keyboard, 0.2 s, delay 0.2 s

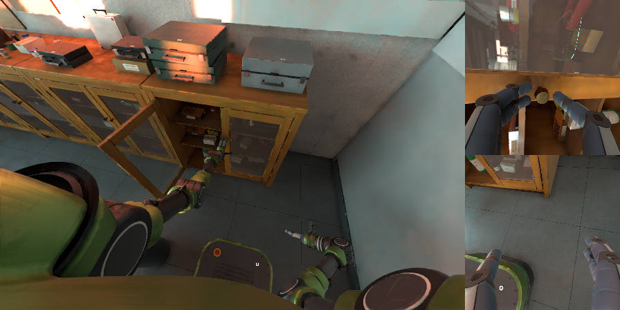R 377 963 166, -10 85 51, 99 8 7, 126, tips 0 -75 146, 12 74 147, -12 74 147. L -54 852 721, 24 20 95, -5 98 -20, 33, tips 0 25 145, 12 -25 147, -12 -25 147. Camera 1472, 0 81 58, 100 0 0

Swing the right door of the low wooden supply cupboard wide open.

L> w1 x15 thumb 0 -3 0 index 0 3 0 middle 0 3 0
